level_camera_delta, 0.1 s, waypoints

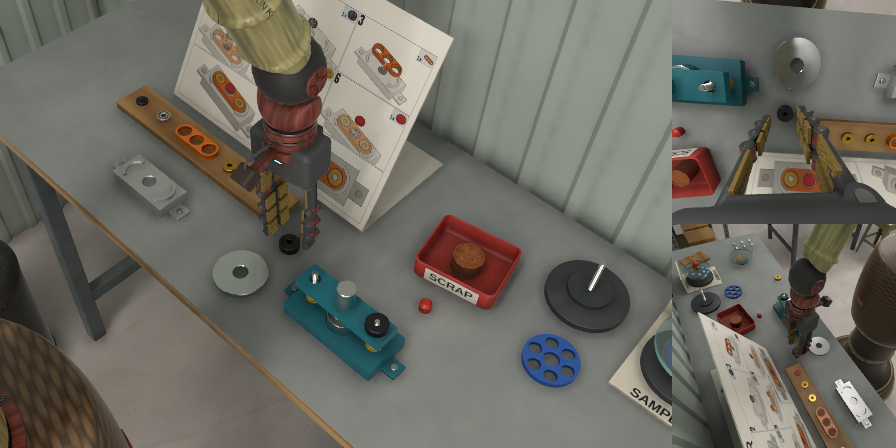R -27 821 670, 1 100 0, -81 0 59, 42. Camera 867, 3 77 64, 100 -4 0

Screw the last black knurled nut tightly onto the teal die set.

R497517499500500500478
